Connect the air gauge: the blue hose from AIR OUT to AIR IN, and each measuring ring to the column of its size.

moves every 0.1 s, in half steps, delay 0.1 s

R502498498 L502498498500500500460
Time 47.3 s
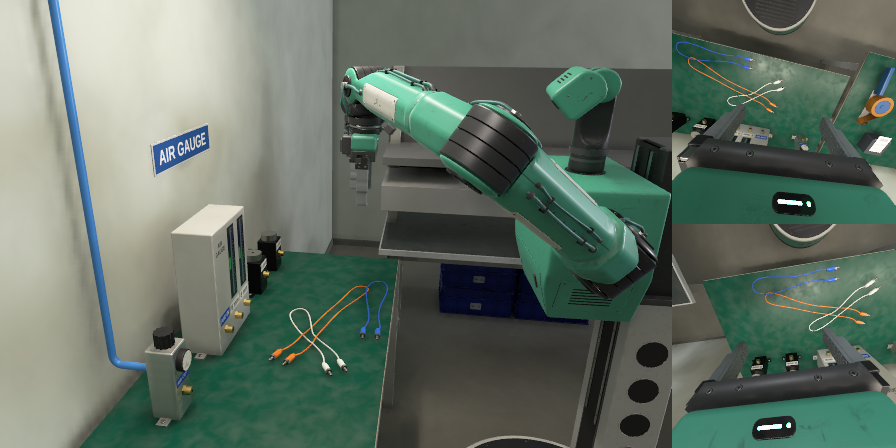C520 R513597598501600500488500401110e582556660 L513579505500600499487499401110e549537420

R506484501 L504512504498506498460
R510460503 L505532516494516495460
R514442505 L505554529492526495460
R516434505 L507572537491534493460
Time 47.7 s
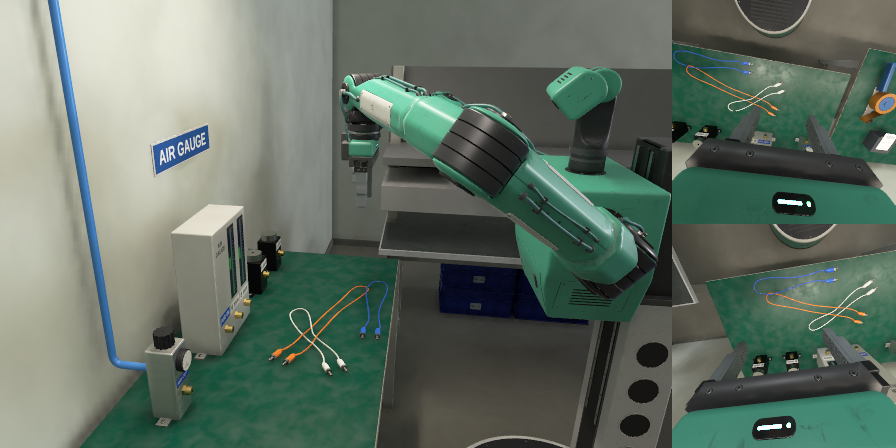C520 R514592599501600500488500401110e583554659 L513583508502600496479497402058e547538422

R516436505 L508586543487540491500e456528558
R514450503 L508594547485546489500e453532570
R510468503 L510600549485548489500e451542576
R504486500 L508600549485548489500e454546580
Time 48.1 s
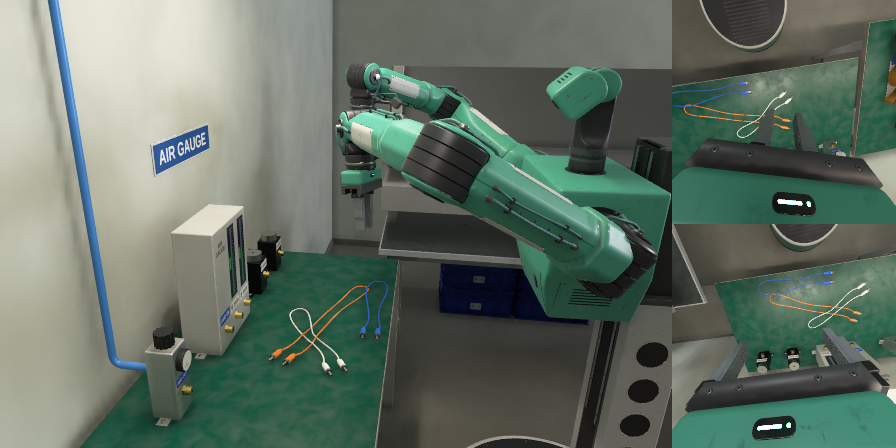C520 R517580600501600500488500401110e585550659 L515603517507599484448490415028e538544434

L508598547485548489500e458550583
L506596545485550489500e464552585
L506592543485550489500e470554584
L504586541485548489500e476554582
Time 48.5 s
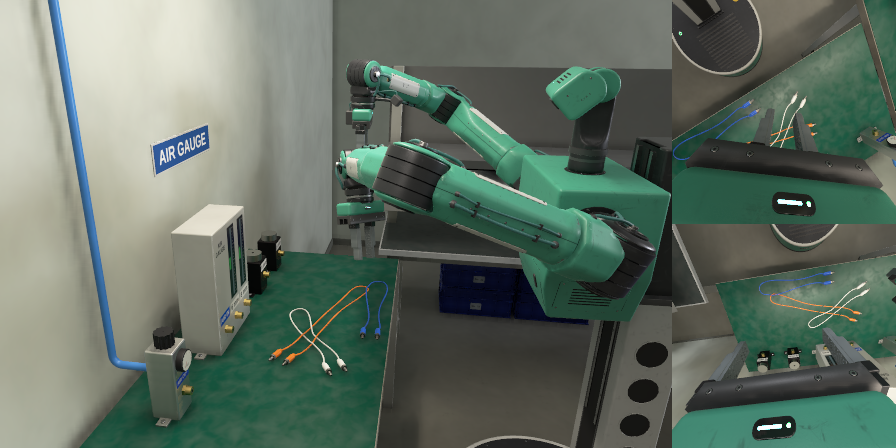C520 R516579600501600500488500401110e585550658 L516625528508595470420488442028e529554452

L505582537485548489500e481554579
L503578532485550489500e487552577
L501574530485550489500e493548574
L501572528485550489500e498546570
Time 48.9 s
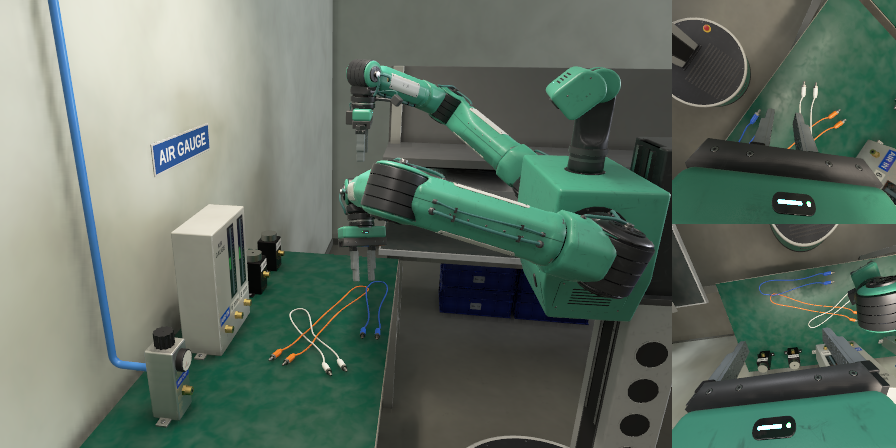C520 R517579600501600500488500401110e585550658 L516644537503590456403492477028e525565469

L503578530489540491500e500550566
L503588534493526493500
L503590532496518496500
L504586526496514498500
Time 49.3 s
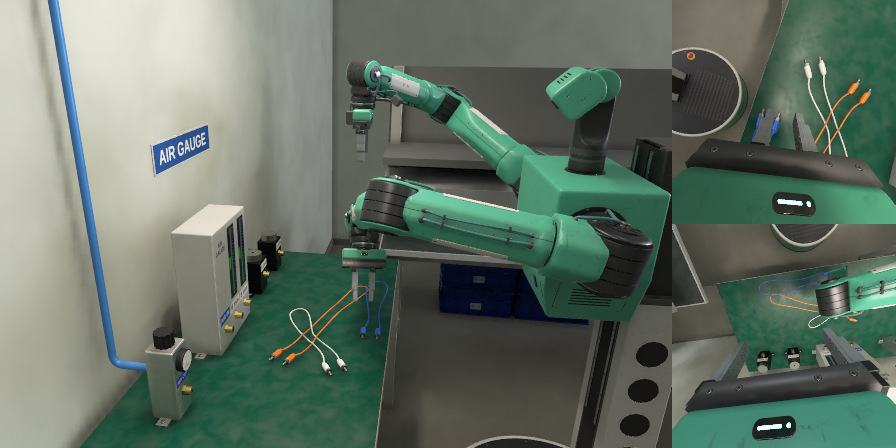C520 R517579600501600500488500401110e585550658 L517662544497586449400498503028e525577484

L505570516498510500500
L503552508498508500500e506534525
L502530502500506498500e504518518
Re500496498 L502512500e501510508
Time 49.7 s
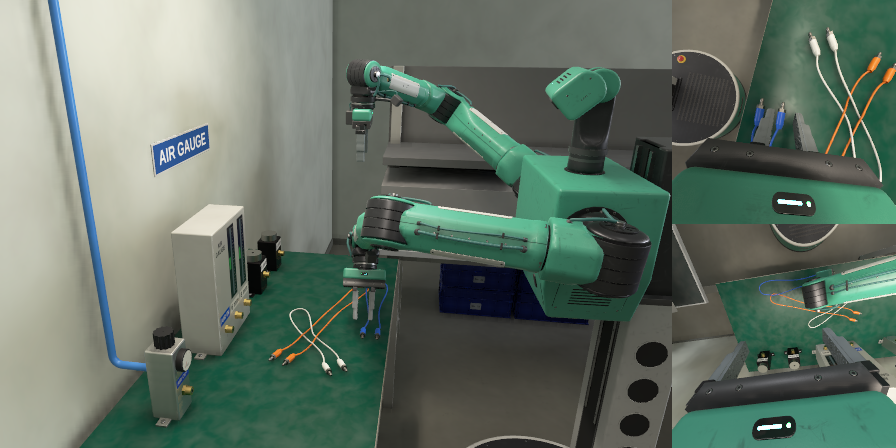C520 R517579600501600500488500401110e585550658 L517676548494585447401500511028e526588492

hold
L500498498500500502500
hold
L502498498
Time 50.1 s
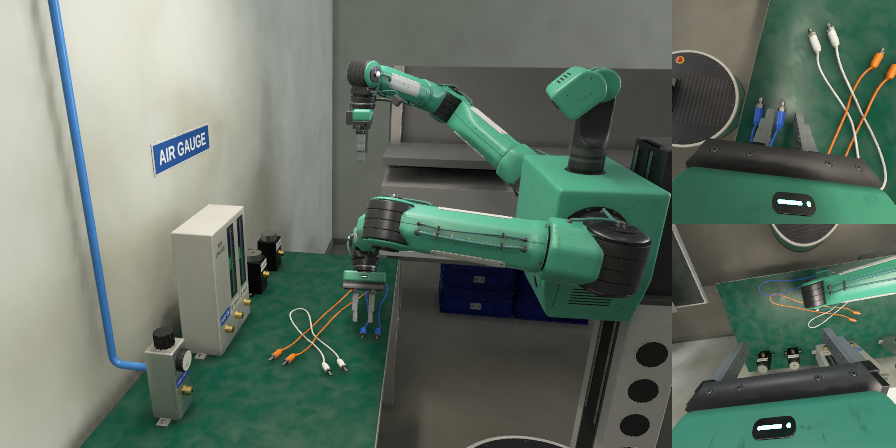C520 R517579600501600500488500401110e585549658 L517677548493585447401500512028e526589493

hold
R504496496 L502494496
hold
R502496496
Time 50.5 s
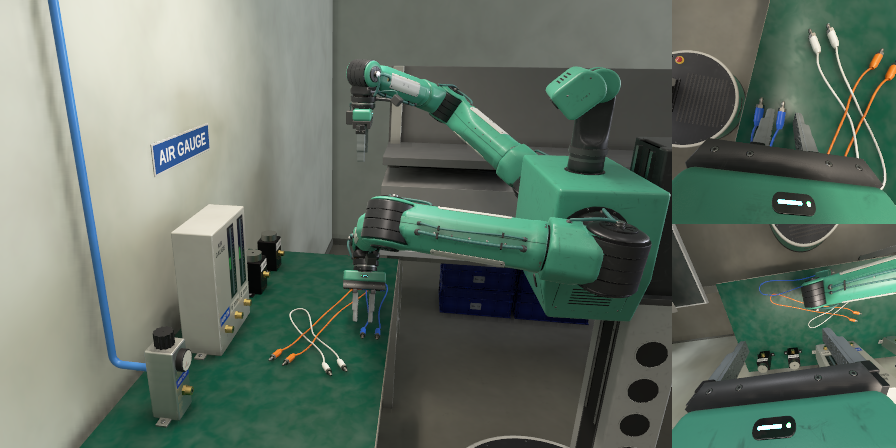C520 R517579600501600500488500401110e585549658 L517677548493585447401500512028e526589493

hold
hold
L506516499
L508530501500502498500
L504534500
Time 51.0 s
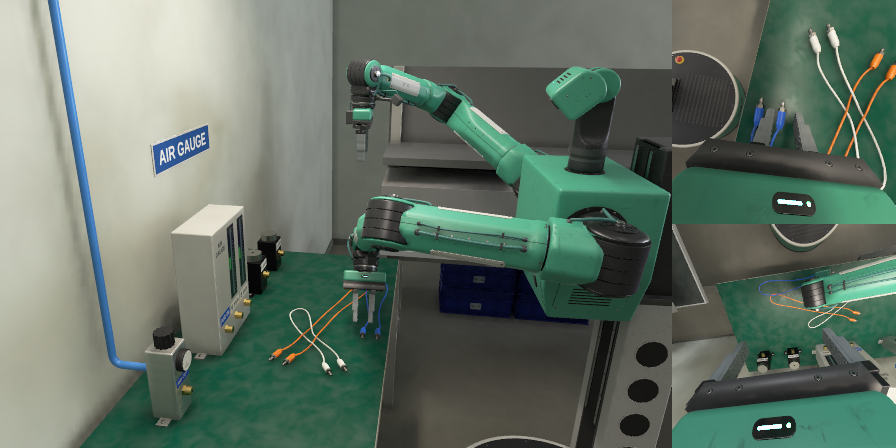C520 R517579600501600500488500401110e585549658 L517678548493585447401500512028e526589493

L500528498
L502520496
L502510498
hold
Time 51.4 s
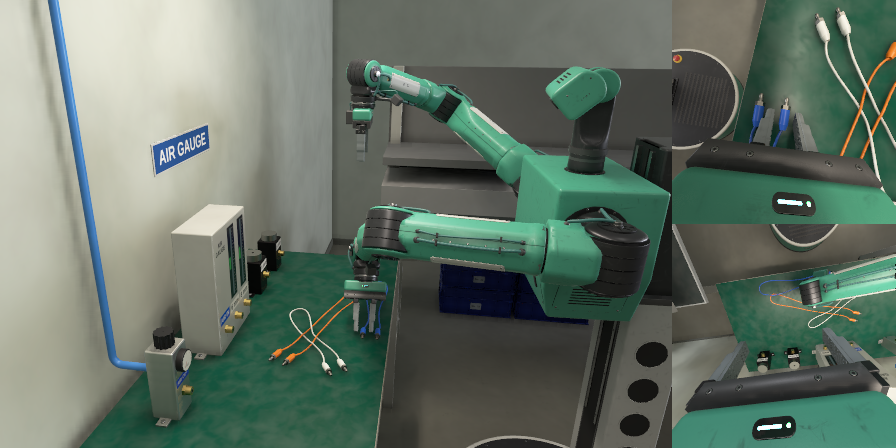C520 R517579600501600500488500401110e585549658 L518685548494585447401501513028e526594494

hold
L500500498502500500472
hold
L504500498500500500500
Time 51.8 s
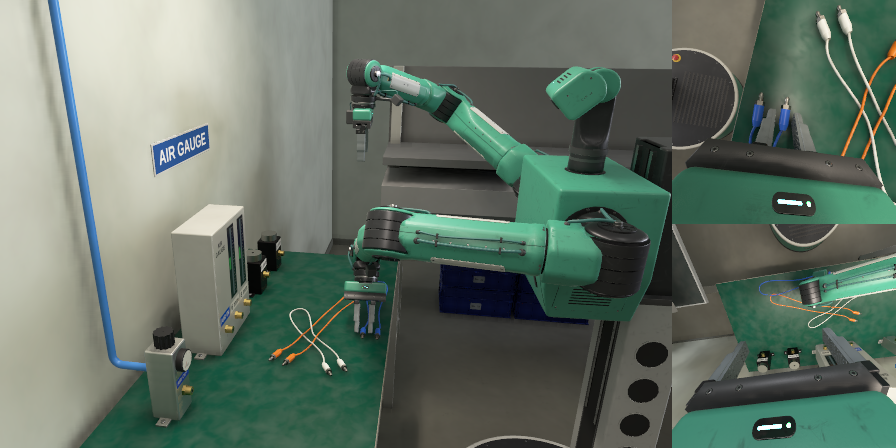C520 R517579600501600500488500401110e585549658 L518685548494585448401500513014e526594494

hold
hold
hold
L502472496500506500500
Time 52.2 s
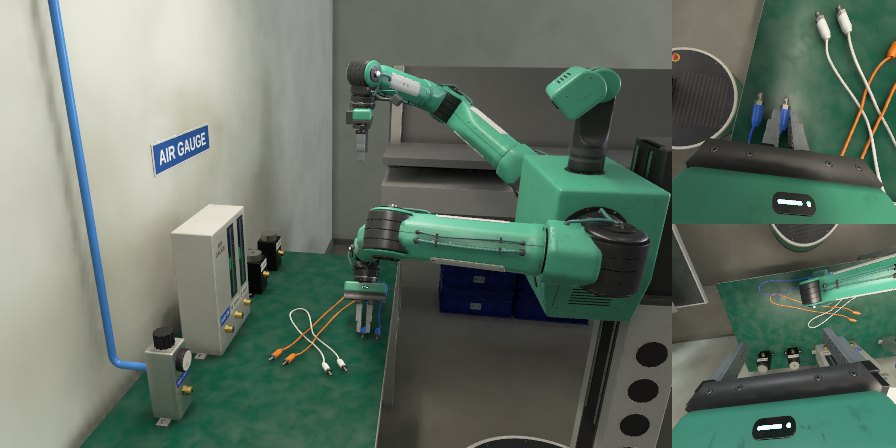C520 R517579600501600500488500401110e585549658 L518685548493585447401500513012e527594494

L499442492500512500500e497454488
L484420476500522500500
L468420459500532500500
L446442435500540500500
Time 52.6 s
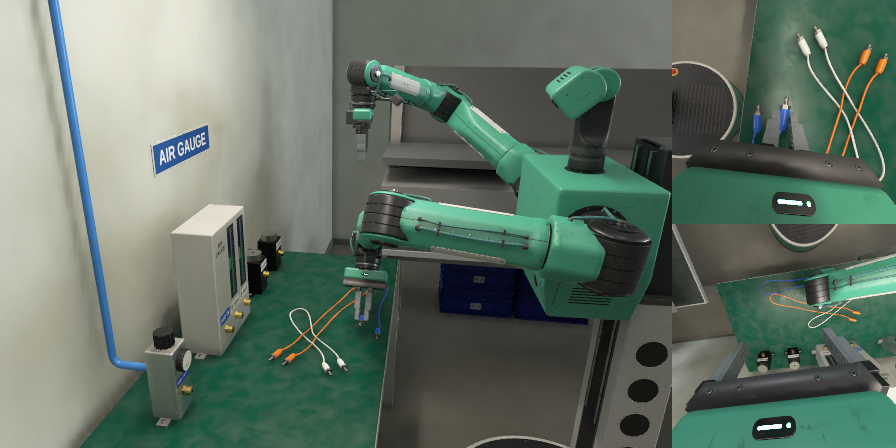C520 R517579600501600500488500401110e585548658 L515673545487585449403500525012e526585490

L427466415500548500500e488454411
L420486406500548500500e491466405
L420494406500546500500e495474401
L420498404500546500500e499478398
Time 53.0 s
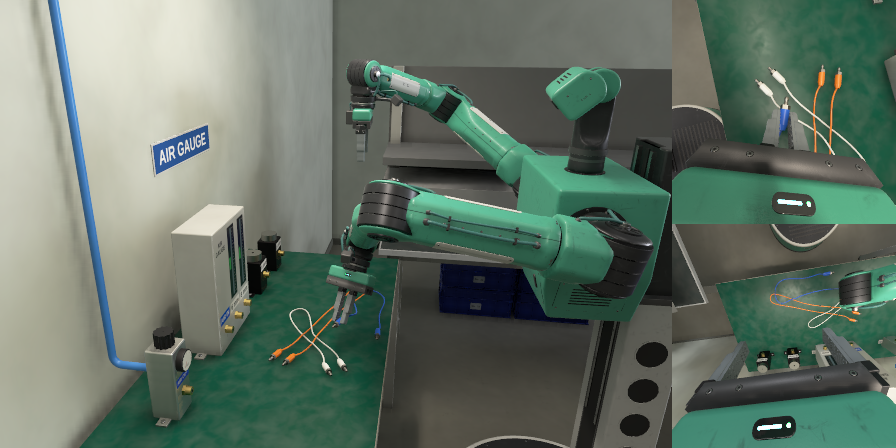C520 R517579600501600500488500401110e585549658 L499667527470585457418500557012e523575472

L422500407500546500500e505482398
L420498406500546500500e510490396
L420498406502548500500e515508381
L420498406502548502500e519524377
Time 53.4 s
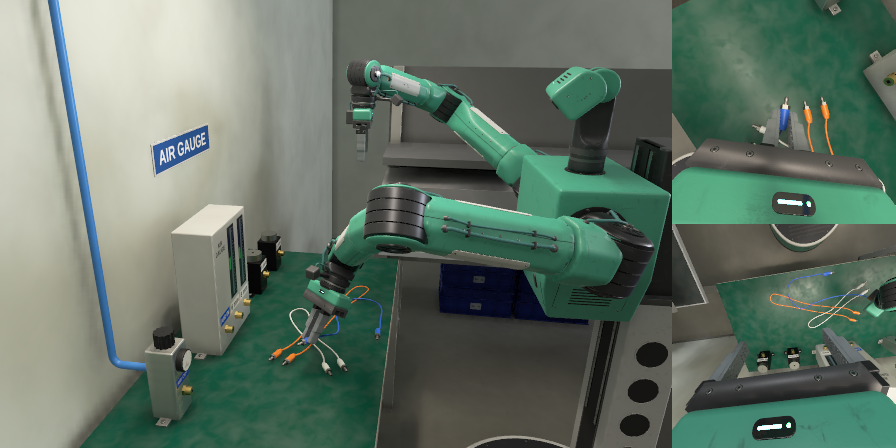C520 R517579600501600500488500401110e585549658 L481667507458585470443501582012e524571449

L422500407500546502500e524528390
L422498408500546500500e532534390
L422498410500548500500
L419504416500552502500
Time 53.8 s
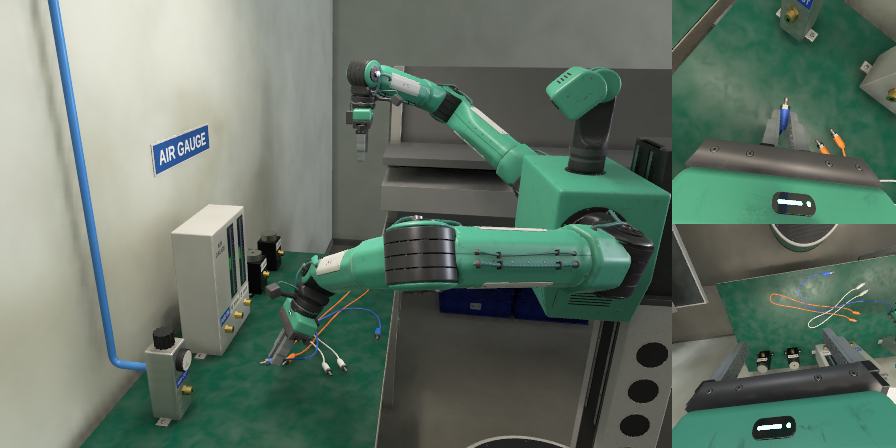C520 R517579600501600500488500401110e585549658 L463667487450586487475500597012e530576423

L420510428502552502500
L421516445500542502500
L425520461500528502500
L442522481500518500500
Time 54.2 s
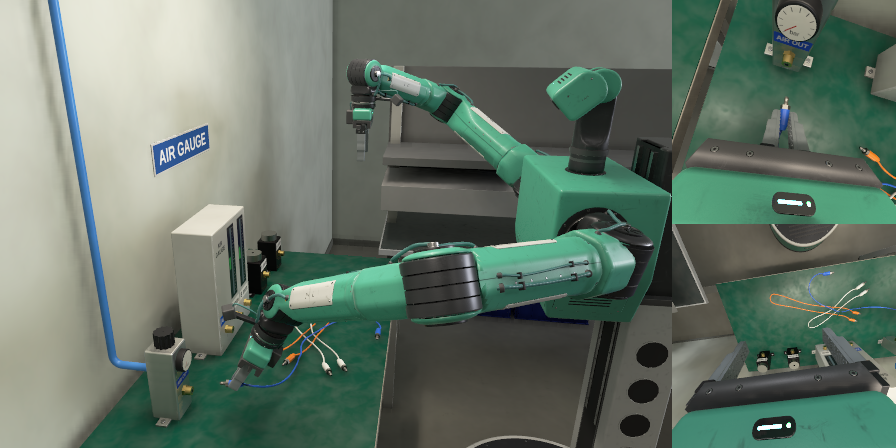C520 R517579600501600500488500401110e585549658 L445670472448585505509500600012e535581411

L456520496500512500500
L478510502500506502500
hold
hold
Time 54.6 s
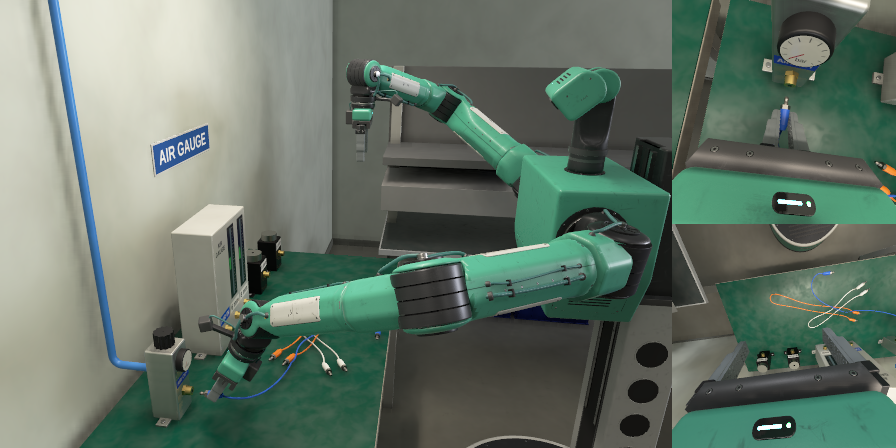C520 R516579600501600500488500401110e585549658 L437674470449585509517500599012e533587414

hold
hold
L502500502
L502500504
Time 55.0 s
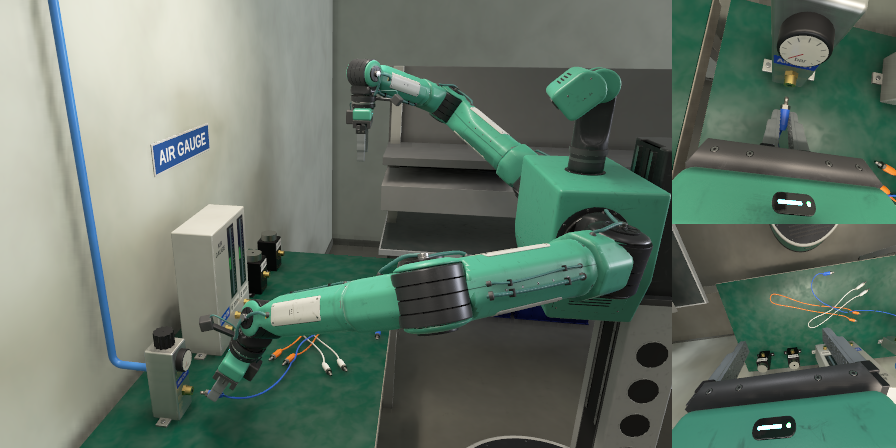C520 R517579600501600500488500401110e585549658 L437674471448585509517500599012e533587414

hold
hold
hold
L492494499500502500500e493500513
L480492500500504502500
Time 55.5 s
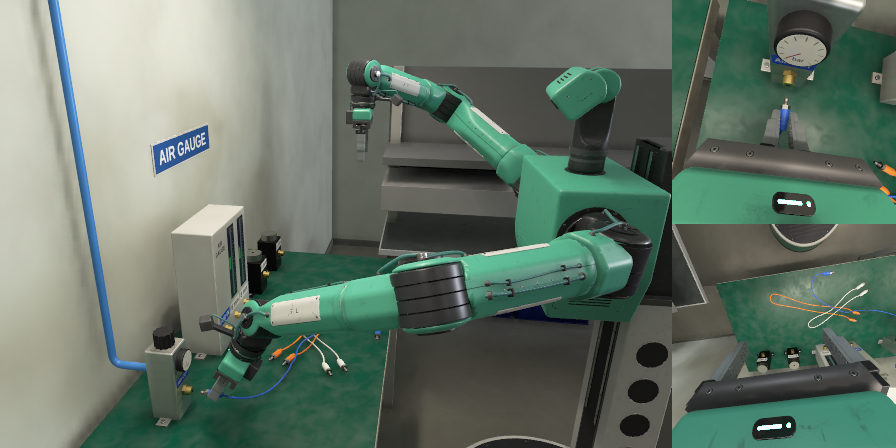C520 R517579600501600500488500401110e585549658 L437674471449585509517500599012e532587414

L476494502
L480498504
L478498504
L474496504
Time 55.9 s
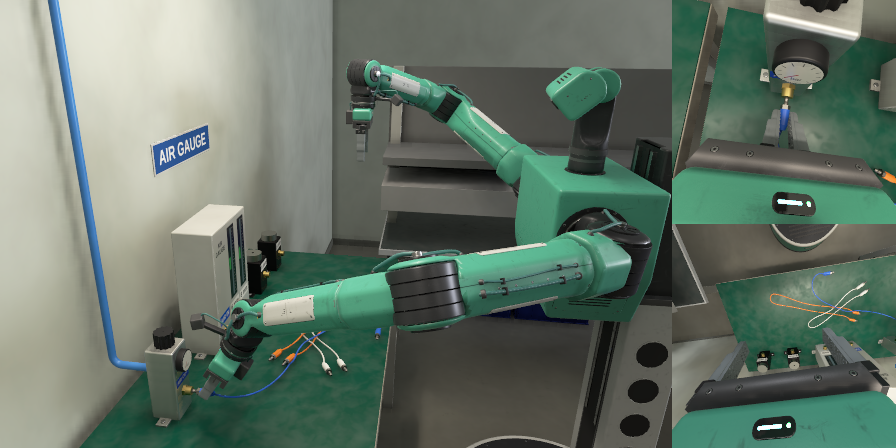C520 R517579600501600500488500401110e585549658 L432673472448585510518500598012e531588417

L467498505
L463498505
hold
L468498503
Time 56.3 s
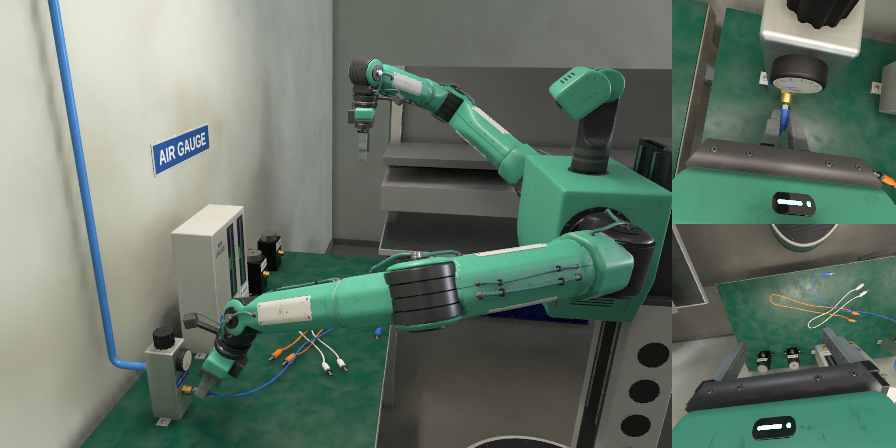C520 R518578599500600500488500401110e585549658 L430673472451587509518500598013e529590420

hold
hold
L486498501
L496498500
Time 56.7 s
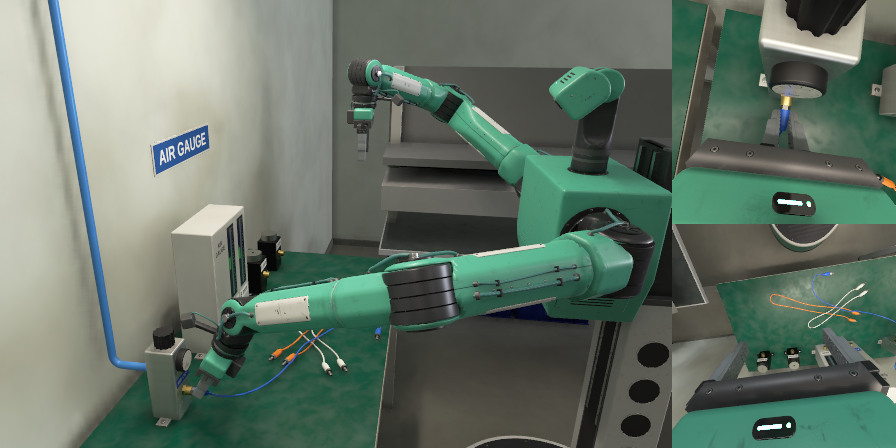C520 R517579600501600500488500401110e585549658 L429673472451587509518500598012e529590421

L502496500e505490492
L506496501
L506496501
hold
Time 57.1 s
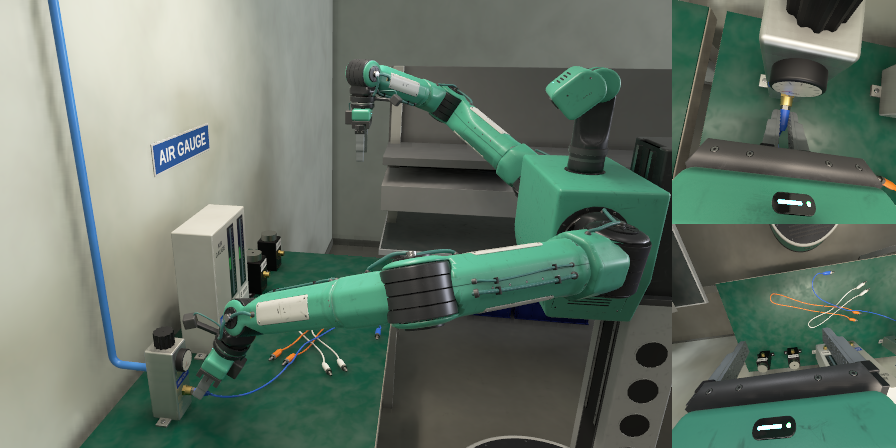C520 R516579600501600500488500401110e585549658 L429674472449586509518500598012e529588419

hold
hold
L506496501502500502516
hold
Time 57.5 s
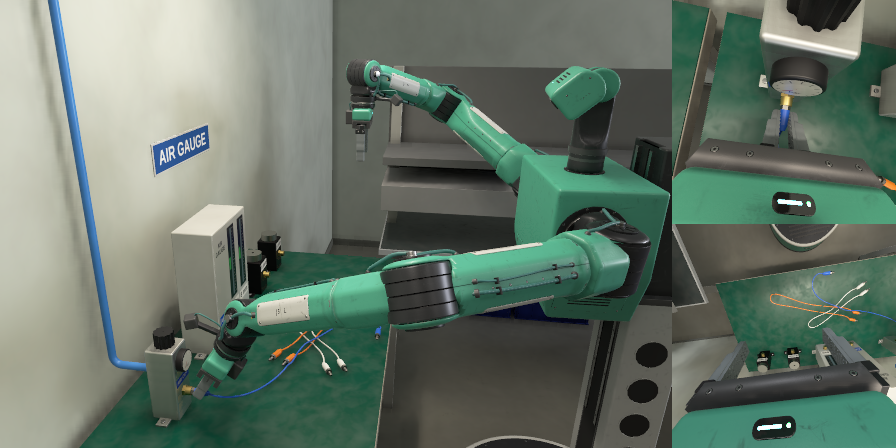C520 R516579600501600500488500401110e586549658 L429674472448585509518500598012e530588419

L506496501500500500500
L504496500
hold
hold
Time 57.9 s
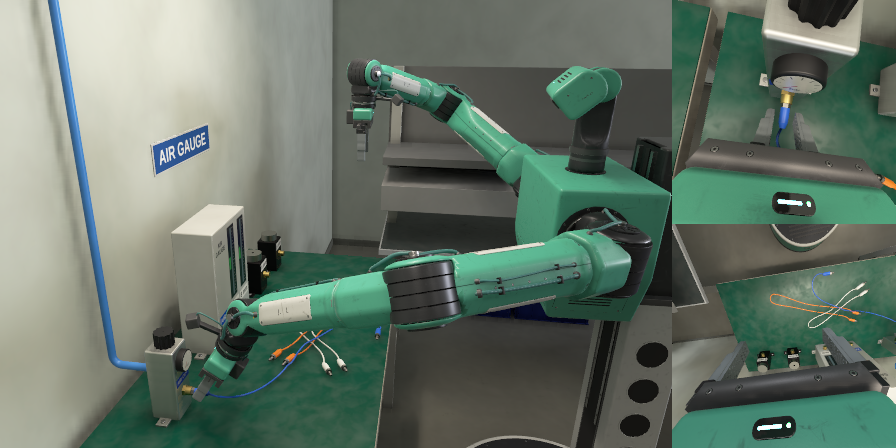C520 R517579600501600500488500401110e586549658 L430673472448585509518500598028e530588419

L502498500
hold
hold
R507520487496510498460 L514474497
R511542471492522495460 L528448497
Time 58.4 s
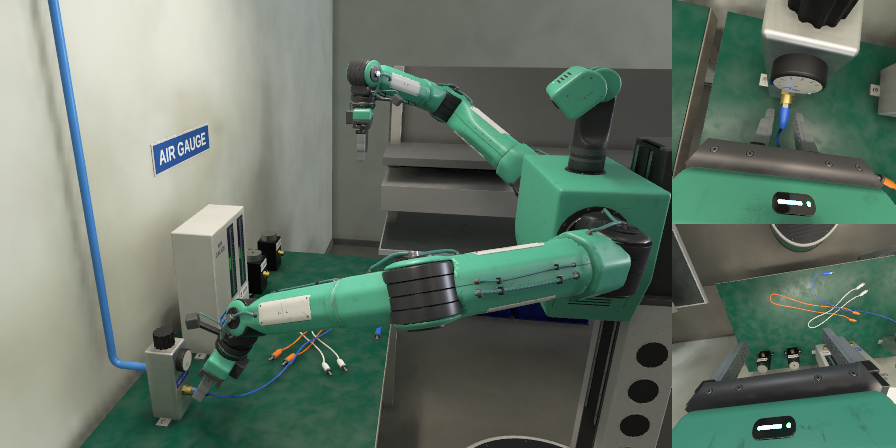C520 R517579599501600500487500401110e585549658 L430673472448585509518500598028e530588419

R512562459491532493460 L545430492
R515578449489538491460 L563424492e532448455
R515588441485544491462e484526501 L581430489e543448446
R516596437483548488500e482530502 L597438489e552458438
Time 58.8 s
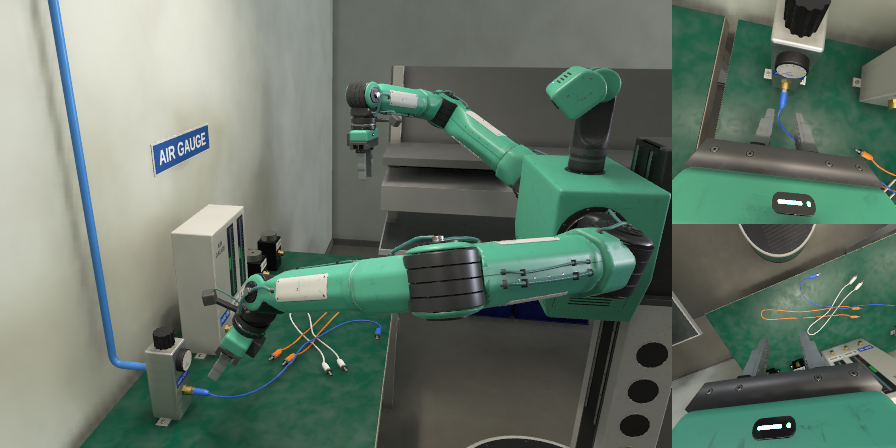C520 R519595590506599491462494408034e583553659 L441658470448585509518500598028e536579410

R516598435483550488500e478534502 L608446488e556468437
R514600435483550488500e478536500 L610450486e558472439
R514596437483550488500e480536500 L608454488e558498437
R513594441483550488500e480538500 L606454488e558512439
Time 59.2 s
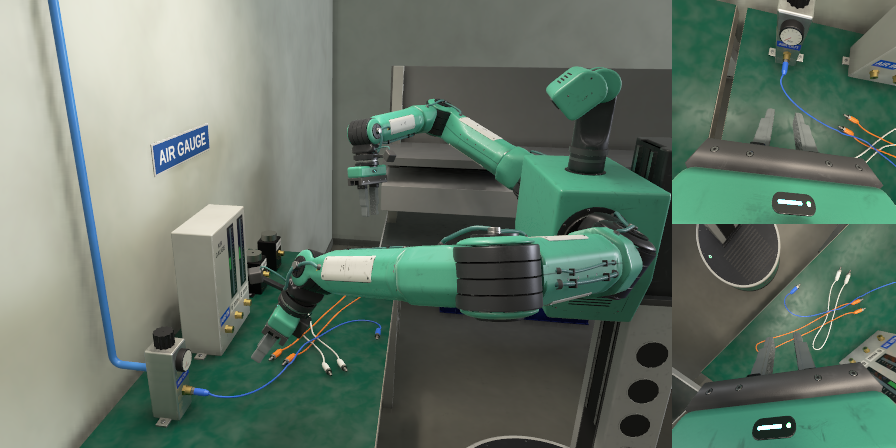C520 R522617575509597476429489430028e579560659 L464646467447584509518500598028e549570395

R511590445483550490500e482536500 L593460488
R509586447483552490500 L579466491
R508580453483552488500 L559474493
R506576456483550488500 L541482496
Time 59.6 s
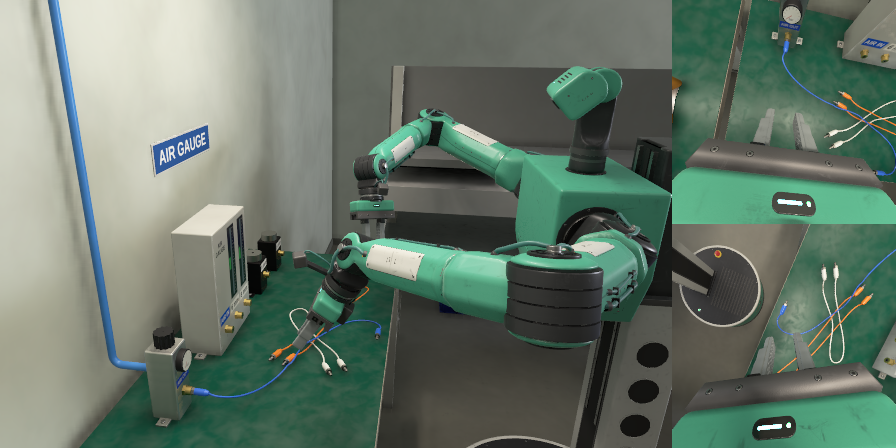C520 R524637563505592462407490464028e575567659 L483638465447585509518500598028e561571384

R506572458483550490500e484526495 L522490498
R506570460485548491500e483522492
R508580461487538491500e472528481
R508590459490526495500
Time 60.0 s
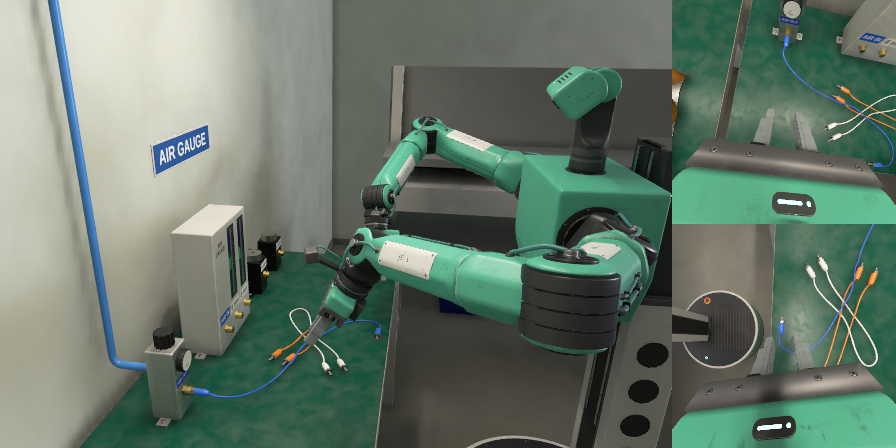C520 R526653554497587451400496500028e572573658 L487636464448585509518500598028e564572381

R507590465494518497500
R509580473496512498500
R508564483498510498500
R505546490498508500500e483520486
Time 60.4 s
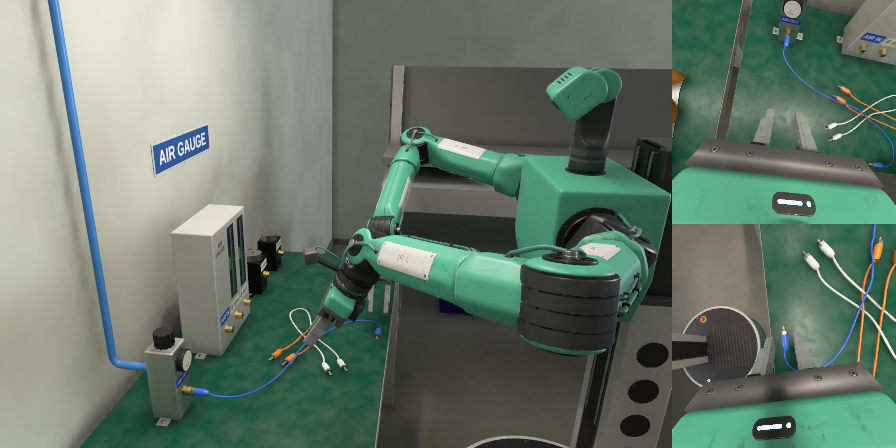C520 R527672546493585448401500513028e564581652 L486636464448585509518500598028e564572381

R502524498498506500500e491510491
hold
hold
hold
hold
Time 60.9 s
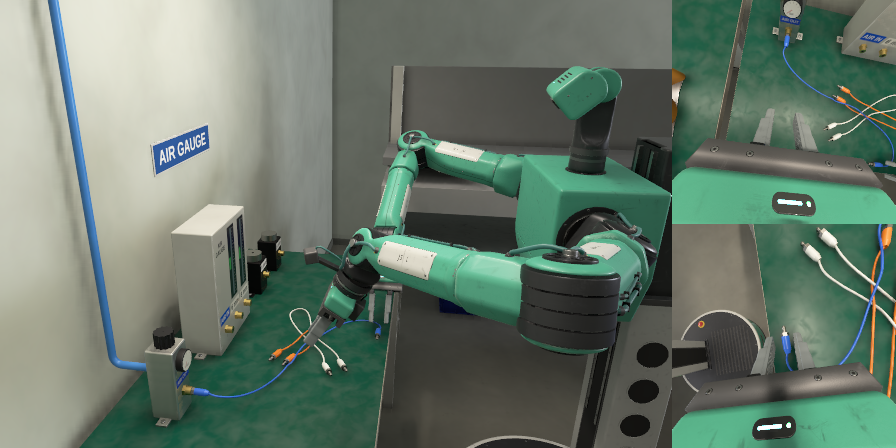C520 R527677546491585448401500517028e561583650 L486636464448585509518500598028e564572381

hold
R502498504
hold
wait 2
R502516498500498500500
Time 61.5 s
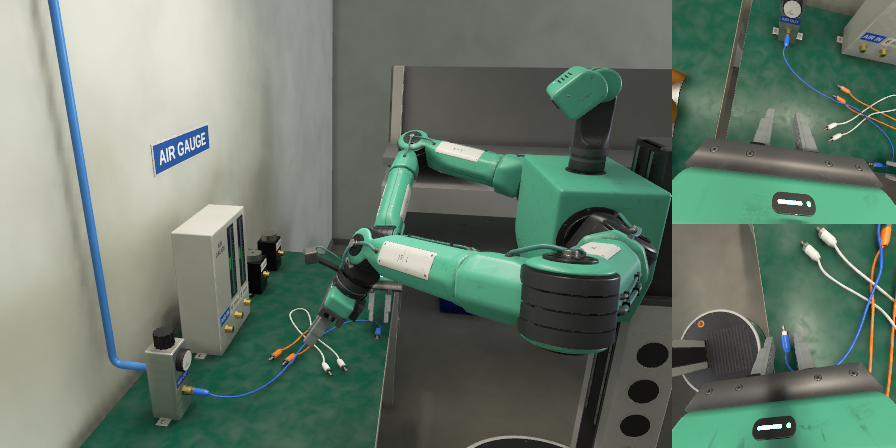C520 R527677546491585448401500517028e562583650 L486636464448585509518500598028e564572381

R502530498
R502534498
R502528500500500502500
R502518500
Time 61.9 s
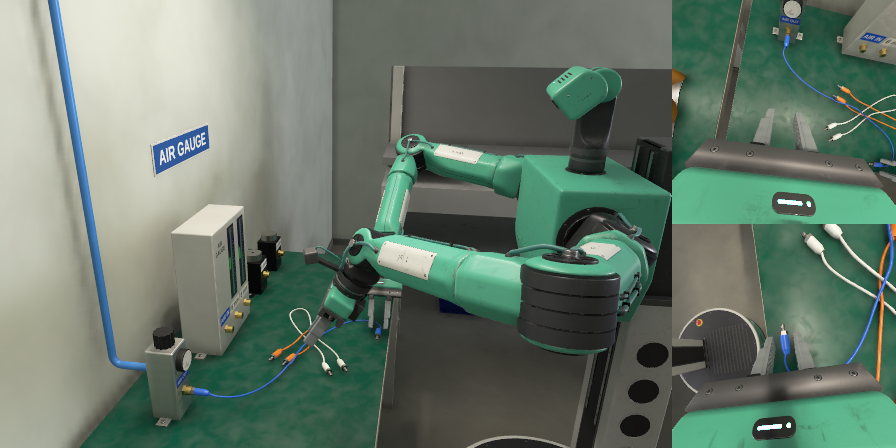C520 R527683546492585448401501516028e560587649 L486636464448585509518500598028e564572381

R502510500
hold
hold
R502498502500500500472
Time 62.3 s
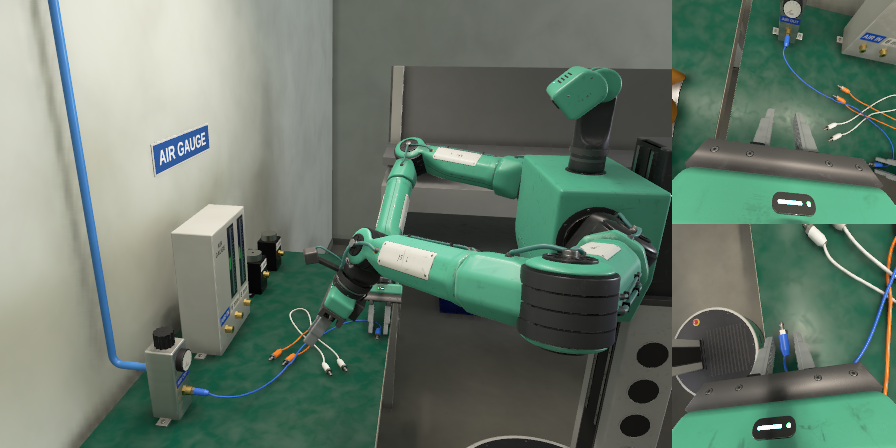C520 R527686546491585448401500516028e560589649 L486636464448585509518500598028e564572381

hold
R502498500
hold
hold
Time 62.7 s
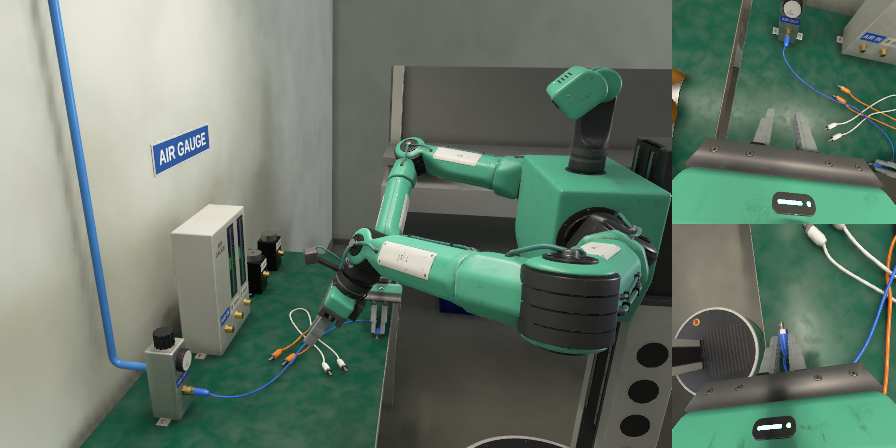C520 R527686546492585448401500516012e560589649 L486636464448585509518500598028e564572381

hold
R502472500500506500500
R496444498500516500500e506462503
R480426494500526500500e504450498
R463424487500534500500
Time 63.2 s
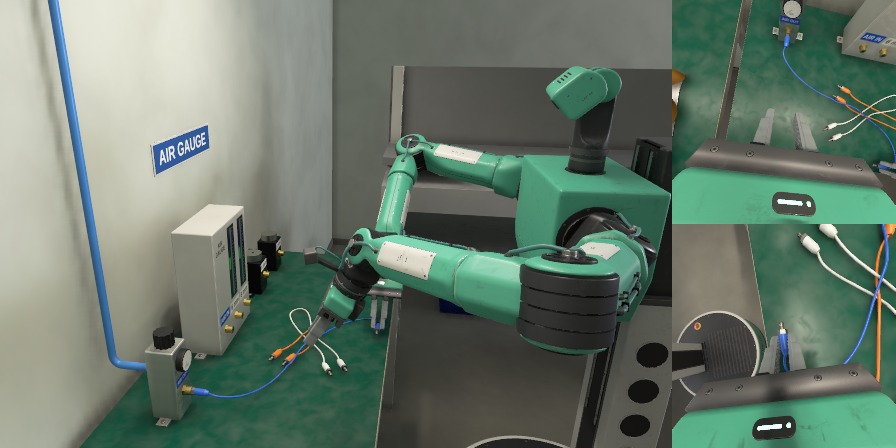C520 R526680546489585448402500521012e561585649 L486636464448585509518500598028e564572381

R443440483500544500500
R428464479500552500500
R412482476498554502500e464510453
R402494473498554502500e457518442
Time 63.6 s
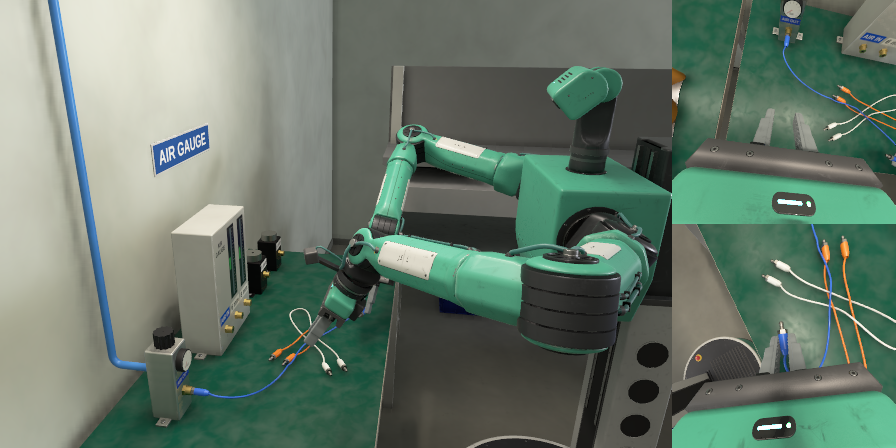C520 R514667542473585455414500551012e558579645 L486636464448585509518500598028e564572381

R398498473500556502500e456524438
R398498473500556502500e454524428
R400498475500556500500e457522424
R400496475500556500500e459522418
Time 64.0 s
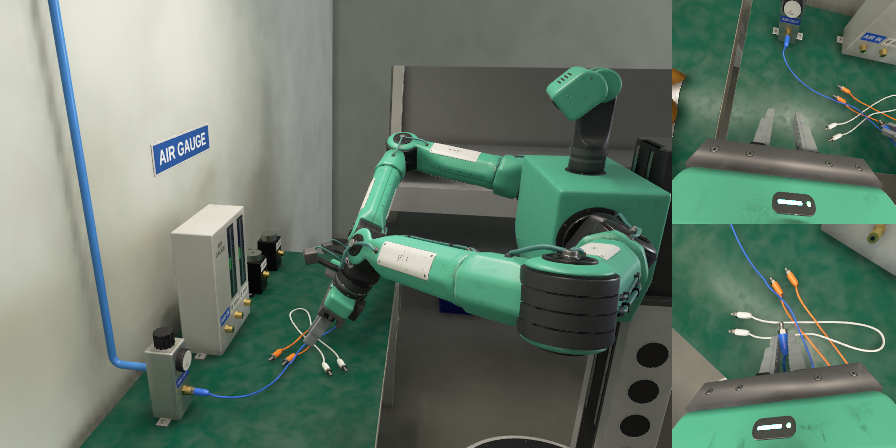C520 R492667536457585469442500581012e549582632 L486636464448585509518500598028e564572381

R404500477500556502500e462520410
R409504482500554502500e466520407
R415506486500554502500
R421510491500552500500
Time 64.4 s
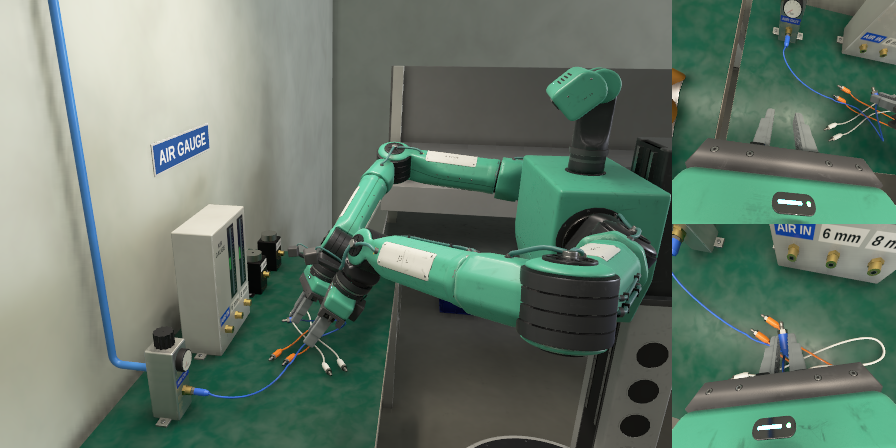C520 R470667530448585489480500598012e541586613 L486636464448585509518500598028e564572381

R422516493500538500500
R424522497500526502500
R440522502500518502500
R457520504500514502500
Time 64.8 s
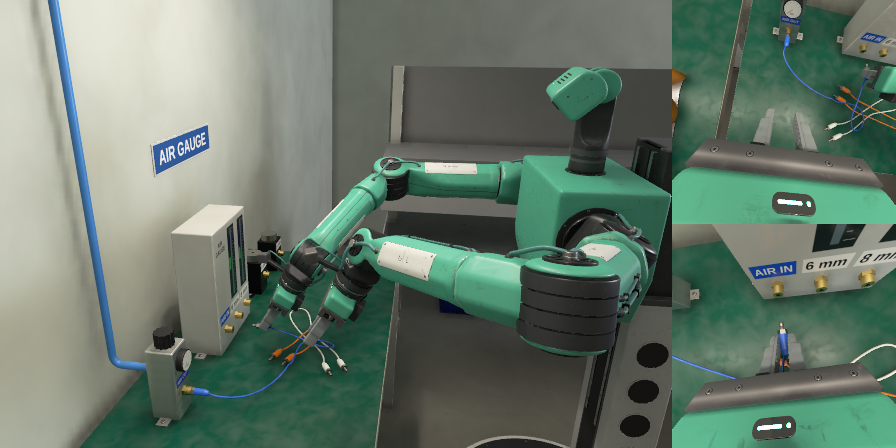C520 R453671528448585505510500599012e537594595 L486636464448585509518500598028e564572381

R480512504
R496502504
R502498502500500500500
hold
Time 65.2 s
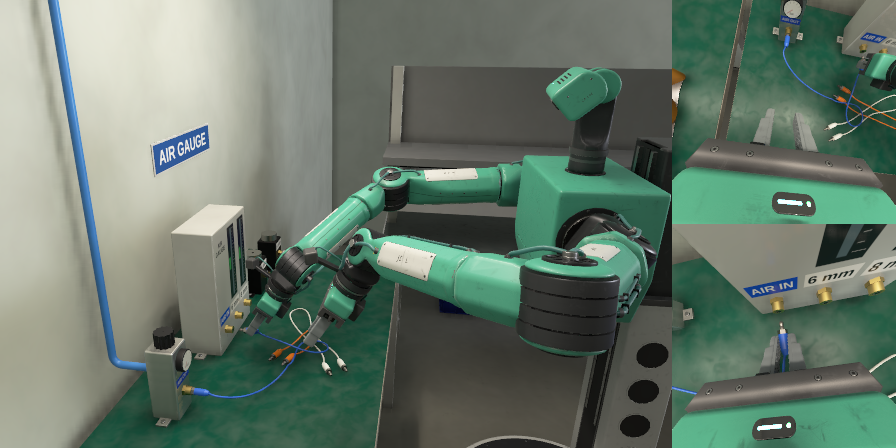C520 R447674528447585509517500599012e537598589 L486636464448585509518500598028e564572381

hold
R494498501
R484496503500498498500
R480496504
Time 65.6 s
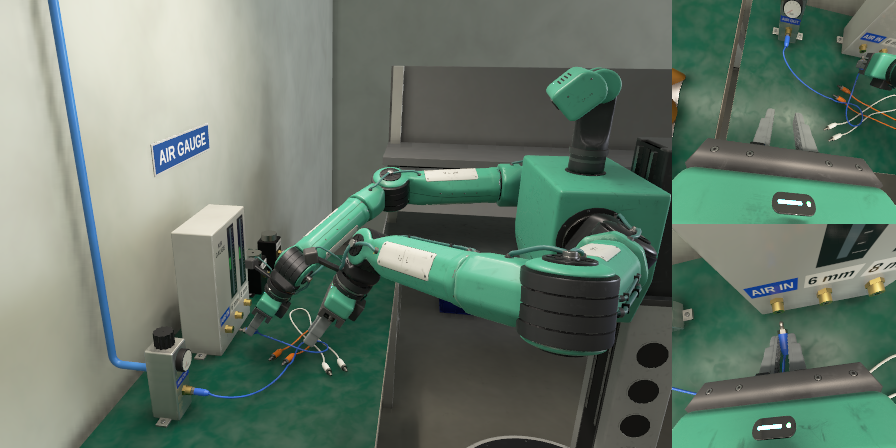C520 R446674528448585509517500599012e537598588 L486636464448585509518500598028e564572381

R479498506
R477498506500500502500
R475496506
R467498507
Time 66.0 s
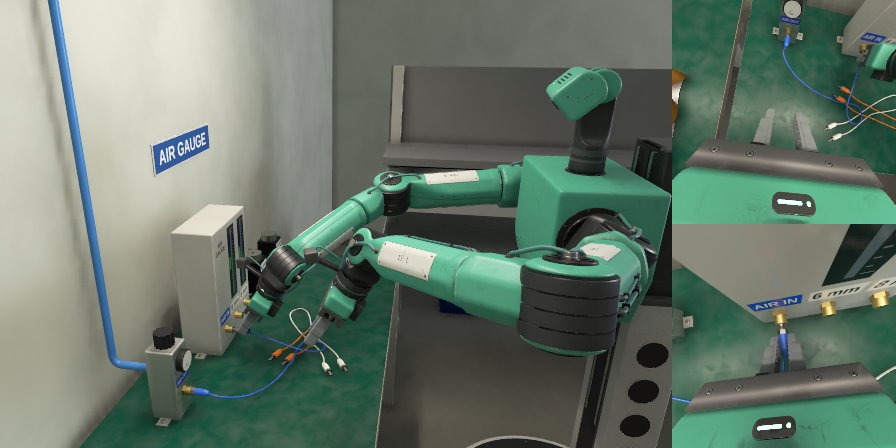C520 R441674529449585509516500599012e537600584 L487636464448585509518500598028e564572381

R465498509 L500500502
R465498511
hold
R471498509
